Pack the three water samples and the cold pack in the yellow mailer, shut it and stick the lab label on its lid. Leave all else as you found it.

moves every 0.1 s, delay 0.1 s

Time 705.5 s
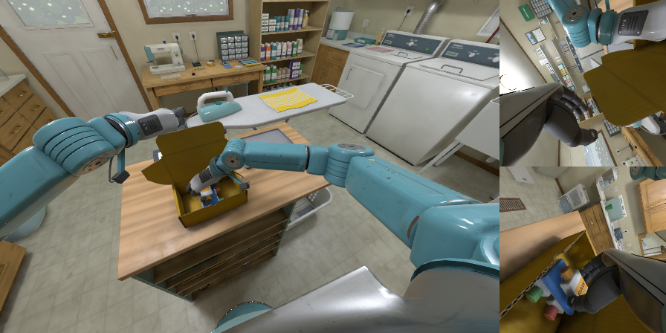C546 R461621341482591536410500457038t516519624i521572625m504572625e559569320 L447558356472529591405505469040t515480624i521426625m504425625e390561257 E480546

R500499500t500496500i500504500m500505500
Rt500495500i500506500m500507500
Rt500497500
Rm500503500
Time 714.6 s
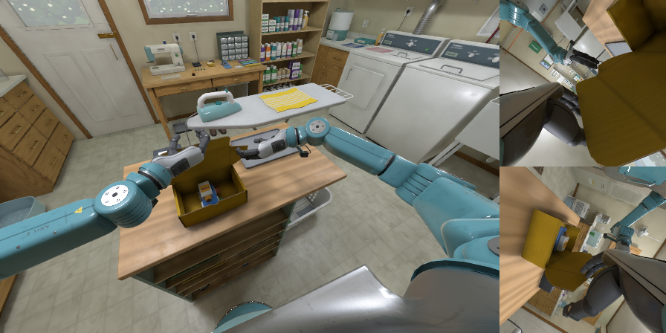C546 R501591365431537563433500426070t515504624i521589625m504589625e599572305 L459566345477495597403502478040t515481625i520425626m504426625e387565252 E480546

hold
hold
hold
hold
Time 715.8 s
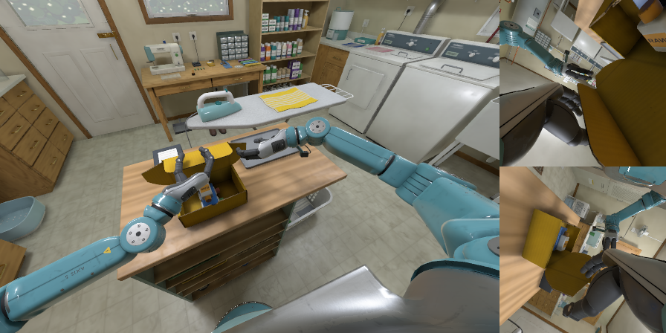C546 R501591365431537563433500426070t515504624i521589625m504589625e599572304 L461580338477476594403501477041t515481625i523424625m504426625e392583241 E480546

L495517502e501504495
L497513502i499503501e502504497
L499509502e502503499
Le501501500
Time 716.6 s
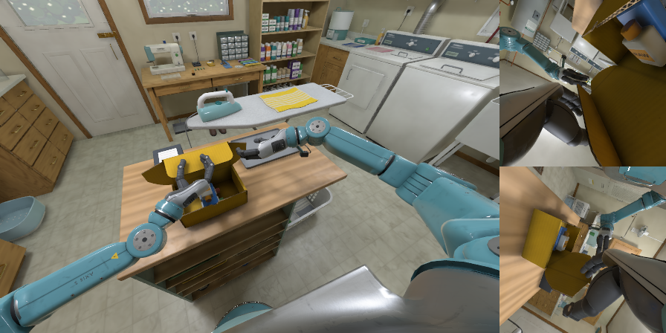C546 R501591365432537563433500426070t515504624i521589625m504589625e600572304 L461581338477476594403500477039t515481625i521428625m504426625e392583241 E480546

L484467499t500507500i501490500m500493500
L468471496499500500500t500512500i501483500m500488500e473471488
L460480485494502499500t500513500i501483500m500487500e467465474
L460491474488504498500i500491500e465462462
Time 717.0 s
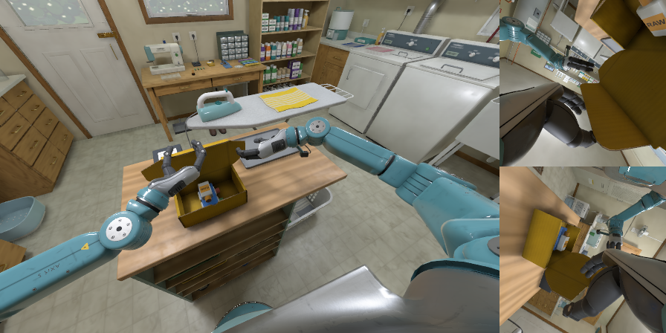C546 R501591365431537563433500426070t515504624i521589625m504589625e600572304 L452568337478477595403500477058t515489625i521416626m504417625e382571237 E480546

L462500469484505498500m500496500e469460456
L465507470481505498500i500501500
L469514480481505497500i500501500
L472522492482505497500
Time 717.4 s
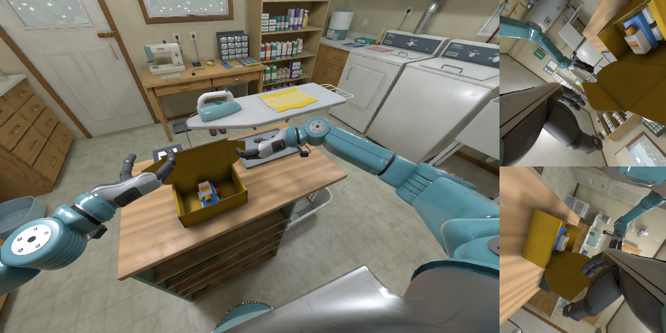C546 R501591365431537563433500426070t515504624i521589625m504589625e600572304 L436570325484502599401498484070t515495625i521410626m504411625e371555219 E480546

L476531506483504497500
L479537516484504498500
L483539522484504498500
L486536523485504498500
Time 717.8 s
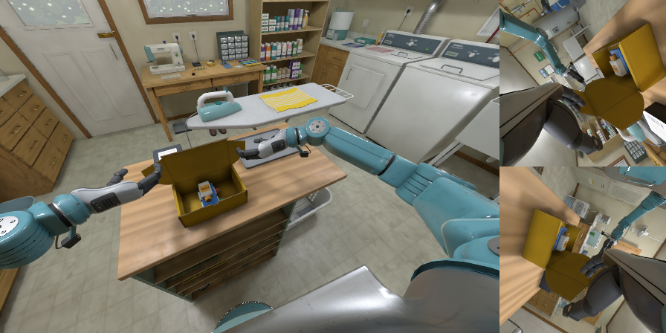C546 R501591365432537563432500426070t515504624i521589625m504589625e600572304 L427585328491526596400499491070t515496625i521410626m504411625e371550223 E480546

L491522515490502499500
L497508505
hold
hold
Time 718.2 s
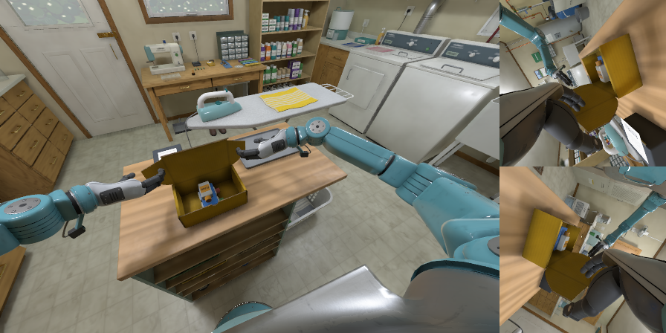C546 R501591365432537563432500426070t515504624i521589625m504589625e600572304 L424593333494538593400500494070t515496625i521410626m504411625e372548228 E480546

R492505506 L503505510
R484510511 L506509519501500500500
R481512513 L504508515
R482511512 L501503506
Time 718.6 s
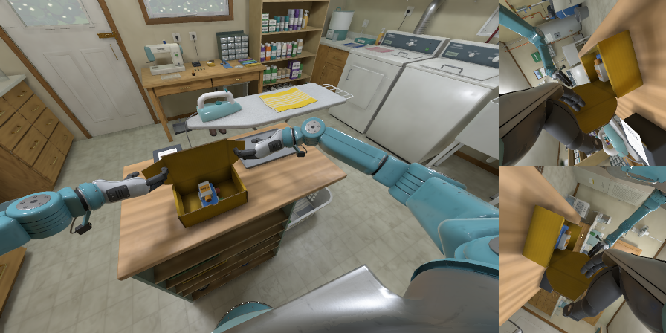C546 R497593367431537562433500426070t515504624i521589625m504589625e593574307 L425595337494537593400500494070t515496625i521410626m504411625e373551233 E480546

R483508509501500500500 L502502505
R485506506 L504504510
R489504502 L506504510
R493501497t500502500i500498500m500498500 L507502505t500499500i500502500m500502500
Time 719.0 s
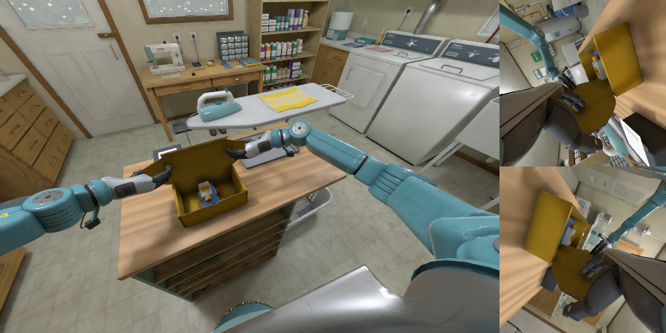C546 R490597371431537563433500426070t515504624i521589625m504589625e587577309 L427596341494537593400500494070t515496625i521410626m504411625e375553236 E480546

R498500494t500504500i500497500 L506500498t500498500m500501500
R502501492t500502500 L505500493t500492500i500505500m500503500
R504501491t500503500 L505500491t501486500i499508500m500504500
R504501490t500508500i500495500m500497500e511497496 L506501491t500488500i499506500
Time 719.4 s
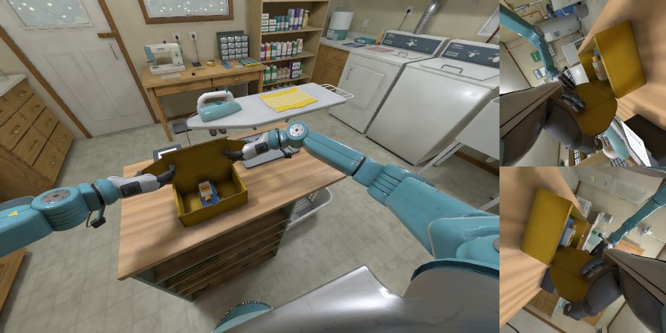C546 R489597369432537563432500426066t515506624i521586625m504588625e589577308 L429597340494537593400500494065t515494625i521414626m504413625e375553235 E480546

R503501490500502500500t500515500i500491500m500496500 L507501492500498500500t500489500i500505500
R501500489500505500500t500513500i500493500 L509500493500496500500t500494500i500501500
R499501489499507500500t500513500i500495500 L510500493500494500500t500492500i500501500
R497501488499507500500t500508500i500500501 L511500494500493500500t500495500i500499500
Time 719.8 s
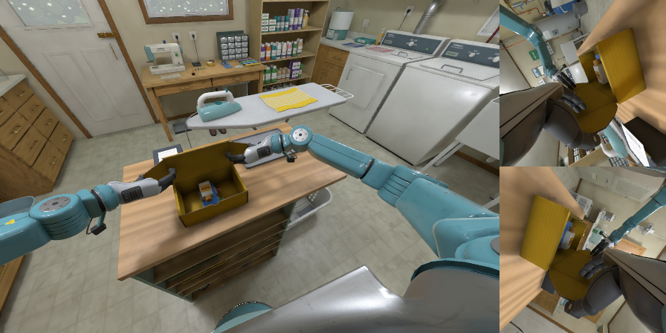C546 R491597365435537567429501430056t516511624i521579625m504584625e594575306 L431597336490536593401499489056t516489625i521420626m504416625e374553234 E480546

R495501489500508500500t500510499i500499500 L511500496500492499500t500492500i500501500
R495501489500509500500t500506500i500501500 L511501497500491499500t500495500i500499500
R494501490500509500500t501508500i500499500 L511501498500491500500t500493500i500501500
R493501490500508500500t501504500i500501500 L512500499500491500500t500497500i500499500e505503512
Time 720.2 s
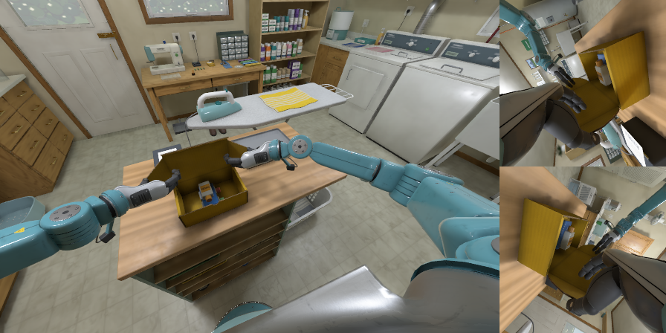C546 R491597361444537574420501440051t515515624i521578625m504584625e598571306 L434597334478536591403500477054t515487625i521419626m504416625e375555236 E480546

R492501489499507501500t501506500i500499500e499501500 L512501500500491500500t501494500i500501500e506503514
R492500490499508501500t501502500i500501500e496510496 L511501500500491500500t501497500i500499500
R492499492500508501500t501504500i500499500e493520492 L510501501500492500500t501495500i500501500
R493499495500508501500t500501500i500501500 L509500502500492499500t501498500i500499500
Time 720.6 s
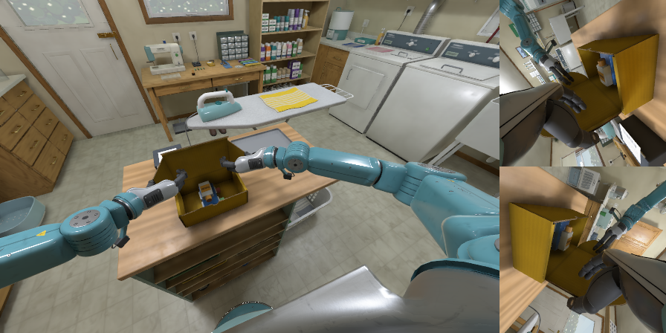C546 R488598357453537580414500449049t515517624i521578626m504584625e596575305 L438597334467536587407500464053t515485625i521419626m504416625e378557241 E480546

R494500497500508500500t500504500i500499500 L507501502500492499500t501496500i500501500
R495500498500508500500t500501500i500501500 L505501502500493500500t500499500i500499500
R496500498500507500500t500504500i500499500 L505500502500493500500t501496500i500501500
R496500499501507500500t500501500i500501500 L504500501500494500500t500499500i500499500
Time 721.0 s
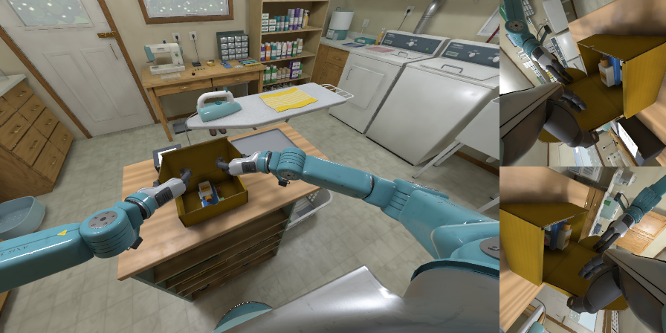C546 R486597356462537585409500459048t515518625i521578626m504584625e592584300 L440597334458537583411500455052t515485625i521419626m504416625e381560246 E480546

R498500500501506500500t500503500i500499500 L502500500500495500500t500496500i500501500
R500500500500505501500t500504499i500498499m500499499 L500500500500495500500t500496499i500501500m500501499
R499499500500504501500t501514497i500489498m500489499 L501500501500496500500t501486498i500511499m500510499
R497500499500503500500i500489498 L503500502500497500500i500511499m500511499
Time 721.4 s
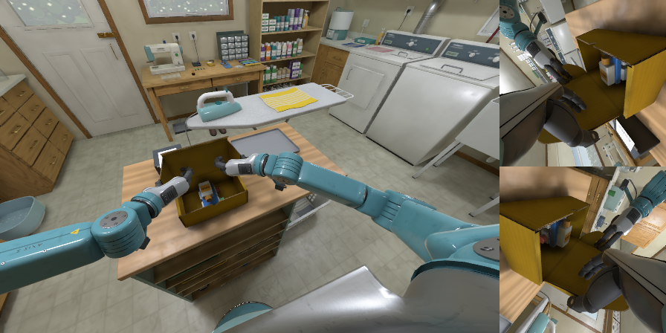C546 R486597356469537588406500467045t516520624i521576625m504583625e589589297 L441597334452537579415500448049t515482624i521420626m504416625e383562248 E480546

R497500499500502500500t500512498i500491499m500491500 L503500502500498500500t501487497i500511498m500510499
R498500499t500510498i500494499m500493499 Lt501489498i500508499m500508500
R499500499500501500500t500509498i500494499m500494499 Lt500490498i500507499m500507500
Rt500508498m500495499 Lm500506500
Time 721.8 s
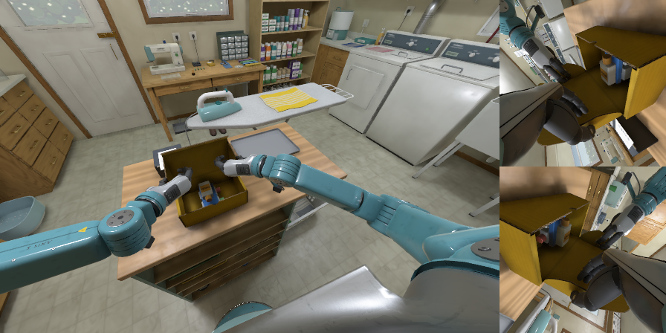C546 R485597356471537588405500469022t516531622i521565623m504571624e587590297 L442597335450537578416500446024t516470622i521434624m504429624e384562249 E480546

Rt500507499i500496500m500496500 Lt500492498i500505499m500505499
Rt500506499i500497500m500496500 Lt500493498i500505499m500505499
Rt500506499i500497500 Lt500493498
Rt500507499i500496500m500496500 Lt500494499i500503500m500503500
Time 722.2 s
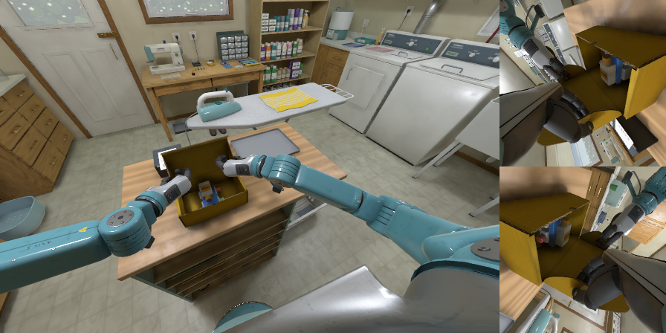C546 R485597356471537589405500469012t516535622i521560623m504565624e587591296 L442597335450537578416500446011t516464621i521440623m504436623e384562249 E480546

Rt500507498i500496500m500497500 Lt500494499i500502500m500503500
Rt500507498i500496500m500497500 Li500502500m500503500
Rt500506498i500496499m500497500 Lt500494499i500503500m500503500
Rt500506499m500497500 Li500503500m500503500
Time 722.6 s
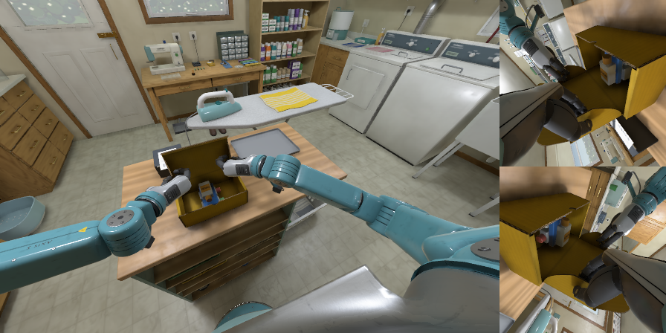C546 R485597356471537589405500469004t516539621i521556623m504562624e587591296 L442597335450537578416500446004t516461621i521443623m504439623e384562249 E480546

Ri500497499 Lt500495499i500503500
Rt500507498m500497499 Lt500494498i500504499m500503500
R500501498i500496500 L502502498501500500500m500503500
R502504494501500500500t501507498i499495499m500497500 L503504495502500501500t501493498i500504499
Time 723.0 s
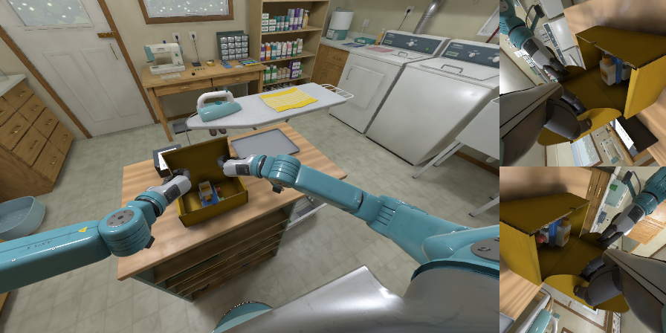C546 R485597355471537589405500469001t516541622i521555623m504558623e587591296 L442597335450537578416500446001t516459621i521445623m504443624e384563249 E480546

R504507490503500501500 L505508491503500501500m500502500
R505510489504500502500t501508497i500495498m500498500 L506511488503499502500i500505499
R506513488504500502500t501509497i500494498 L506514487504500502500t501492498m500502500
R506516488504500502500m500499500 L506516488504500502500i499506498
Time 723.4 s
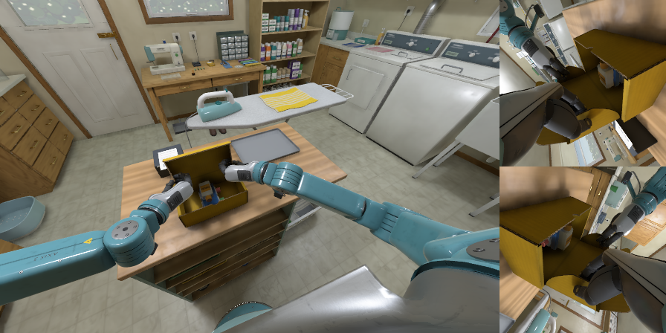C546 R487600352471532590405499469000t516541622i521555624m504556623e590594290 L444600331448532580416501445000t516459622i521445624m504444624e385568247 E480546

R505518488504500502500 L505518489504500502500t501491497
R504518490504500502500i500493498m500499500 L504519491504500502500i499507498m500502500e506514496
R503518492504500502500t502509497 L503518493504500502500t502491497e506512497
R502517494504500501500m500499500 L503517495503500502500i500508497m500502499e506511497
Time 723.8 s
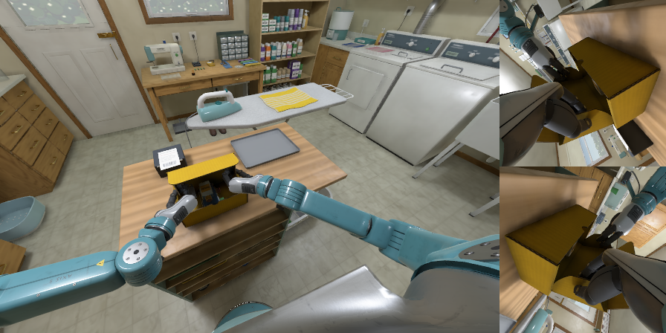C546 R489607347470525592405498469000t515541622i521555624m504555623e591599281 L446607326448525582416502446000t515459622i520445624m504445624e387574245 E480546

R502514496503500501500t502510497i499492497m500499500 L502515496502500501500t502490497m500502499e505510497
R501511497502500501500m500499500 L501511498502500501500i500508497e504507498
R501507498t501505499i500496499 L500507499t502489496
R501503500t500499500i501500500m500501500 L500503500
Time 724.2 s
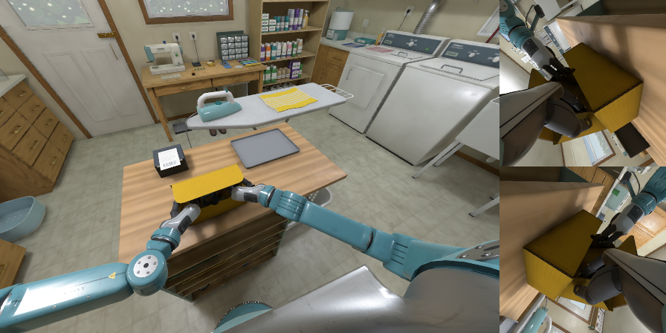C546 R490612345469521593405498469000t516541623i521555625m504554623e591601276 L446612325448521583416502446000t516459623i520445624m504446624e389577244 E480546

R502502501i501501500
R503501502t500498500i500502500m500503500
R503500503t500499499i500503500m500503500
R503500503t500497499i500504500m500504500
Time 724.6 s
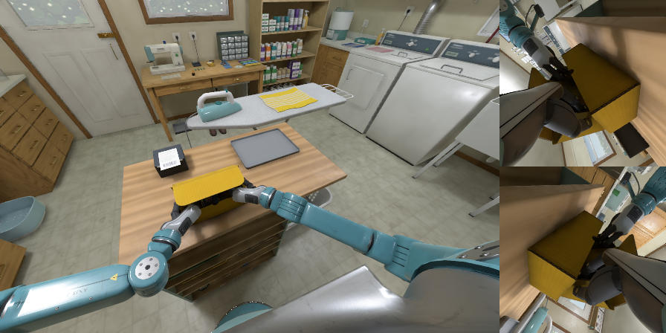C546 R491612346469521593405498469004t515538623i521556625m504556623e592600277 L446612325448521583416502446000t516459623i520445624m504446624e389577244 E480546

R507499494t500492500i500508500m500507501
R512497481t500489501i500508500m500507501
R517496475t500492502m500506502
R520496476t500496501i500503501
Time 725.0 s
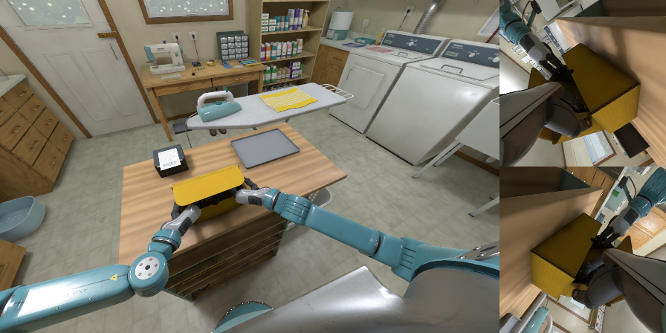C546 R495612341469521593405498469020t515529623i522564625m504564624e597599271 L446612325448521583416502446000t516459623i520445625m504446624e389577244 E480546

R526494488
R533491505t500502500i500501500m500499500
R531483516494500500500t500505500i500495500m500495500
R522474519483500499500
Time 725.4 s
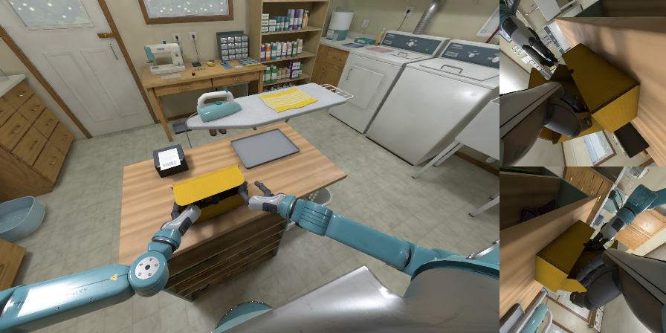C546 R507608338469522592405497469023t515528624i522566625m504565625e609590270 L446612325448521583416502446000t516459623i520445624m504446624e389577244 E480546

R510466519475501499500t500504500m500495500e517453550
R500464516471501498500t500503500i500494500m500495500e504458549 Lt502488496i500509497m500501501
R491466514469500498500t500503500i500494500m500495500e491467548
R481473515467500498500t500503500i500494500m500495500e475483547
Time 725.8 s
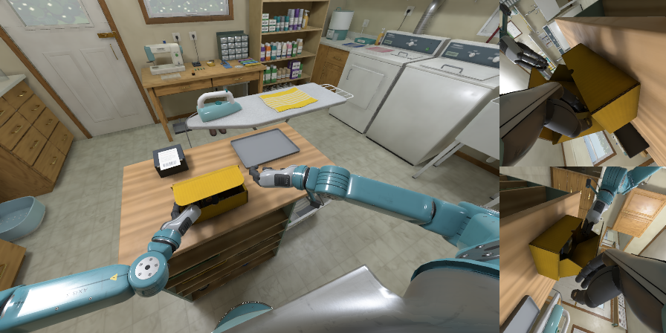C546 R510595345471555578405488472011t515533624i522560626m504558626e612572291 L446612325447521583416502446000t516459623i521445625m504446625e389577244 E480546

R469482515466500498500t500504501i499494500m500494500
R455493514467499499500i500494500m500494500
R445503514468499499500t500505500
R439509514468499499500t500507499
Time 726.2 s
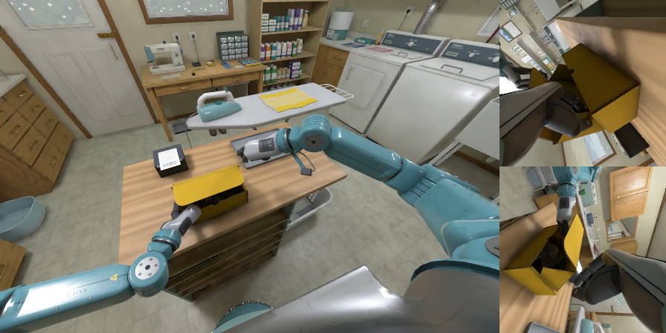C546 R495591350472586543404479480001t515536625i521553626m504552626e589574310 L446612325447521583416502446000t516459623i521445625m504446625e389577244 E480546

R440512513470500498500t500504499i499497499m500499499
R448514510474500498500t501507498i499495498m500498499
R459518506480501499500t501512496i499491496m500496498
R471526500489501500500t501509497i499494497m500497499
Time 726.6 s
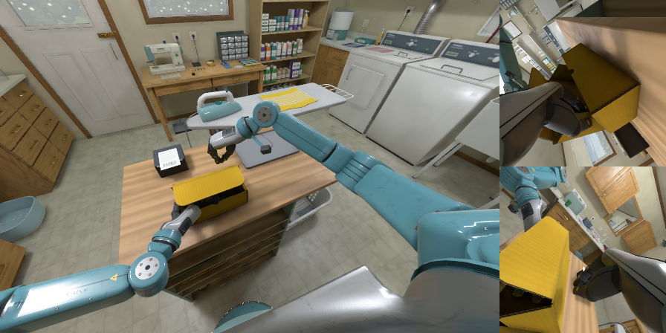C546 R472597353474597503404475489000t515541624i521550626m504550625e561573318 L447612325447521583416502446000t516459623i521445625m504446625e389577244 E480546

R482528496t501503499i500498499m501500500
R493520495t501502499m500501500
R500510497
hold
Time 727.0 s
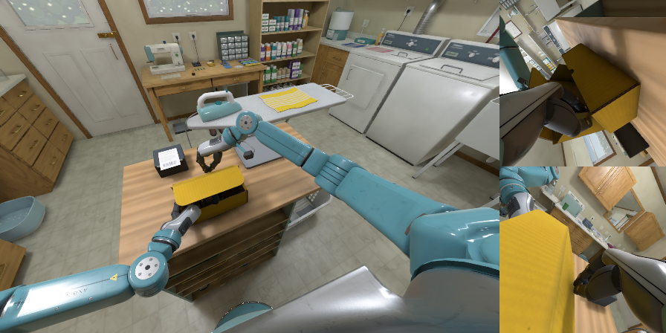C546 R465605351474597498404474491000t515542624i521551625m504550625e557577316 L447612325448521583416502446000t516459623i521445625m504446625e389577244 E480546

Rt501506498i499494498m500498499
Rt502511496i499490496m501496498
Rt502514495i498489496m501495498
Lt501492497i499506497m500501499
Rt502513495m500496498 L499501501t500498500i500501500m500501500
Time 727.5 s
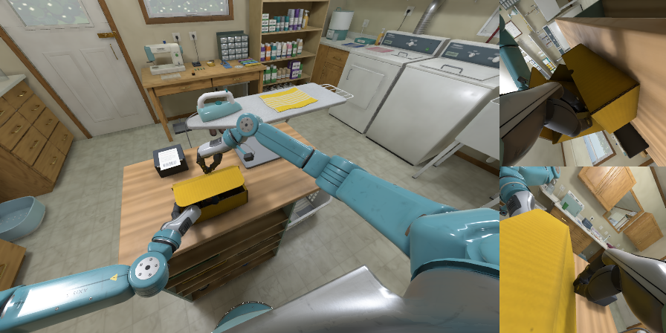C546 R465606351474597498404474492000t514543623i520551626m505549625e557577316 L447612324448521583416502446000t516459623i521445625m504446625e389577244 E480546

Ri500489495 L497501500t500501500i500499500m500499500
L496500500t500501500i500499500m500498500
L496500500t500502500i500498500m500497500
L496500499t500502499i500497500m500497500
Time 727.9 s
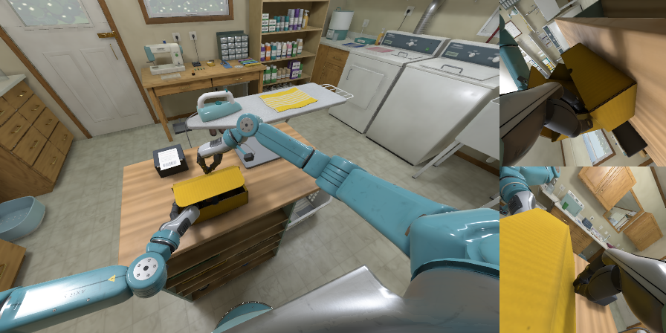C546 R465606351474596498404474492000t514544623i522550625m504549625e557577316 L445613324447521582416502446003t516462624i521444625m504444625e388577243 E480546

Ri498490496 L498499494499502500500t500507500i500493500m500492500
L503497483495509499500t500511500i500491500m500491500
R500502499 L507495474491516498500t500509501
L506495471490519498500
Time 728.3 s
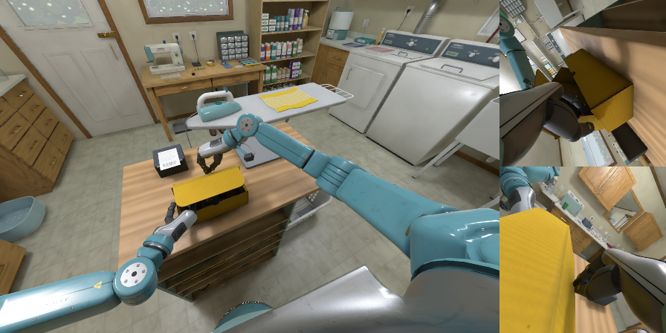C546 R465606351474596498404474492000t514544623i522550625m504549625e557577316 L447612318458528587410500457021t516471624i521435625m504435625e383572238 E480546

Rt502512496 L502494474489520497500e476467478
Rt501503499i499496499m500499500 L492491480488521497500t499501500e476459474
Rt501499499i500499499m500501500 L484485486489520498500t499495500i500503500m500504500e478454473
L485473492491516498500i500504500m500505500
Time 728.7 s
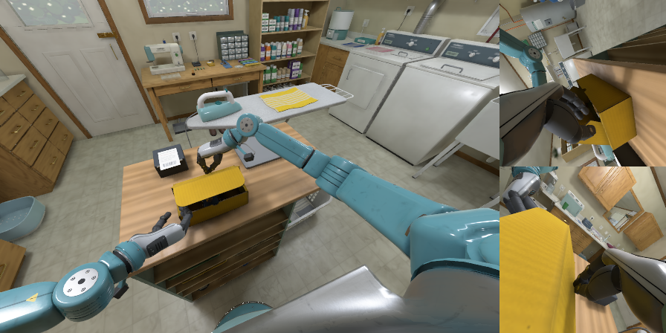C546 R465606351474597498404474492000t514542624i521550626m504549625e557577316 L445608309486542589401498485022t515472624i521434625m504435625e373556227 E480546

Rt501501499 L493463497493512498500m500505500
Rt502508498i499495498m500498499 L504457502495508499500t500496500i500504500m500505500
Rt503515495i499492496m500496498 L514459506497505499500t500497500i500504500m500505500
Ri499492496 L526471511t500497500i500504500m500504500
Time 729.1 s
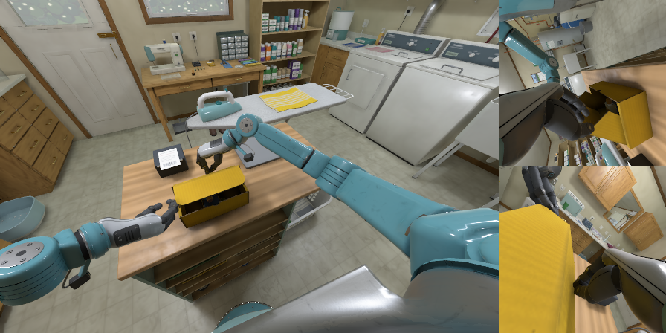C546 R465606351474597498404474492000t513541623i521548625m504549624e557577316 L447592309498549587400500498011t515466624i521440625m504441625e371538228 E480546

Ri499492496 L537485516t500496500i500504500m500505500
L546497519t500496500i500504500m500505500
L549504520t500496500i500504500m500505500e529506558
L546505519500500500500t500496500i500504500m500504500
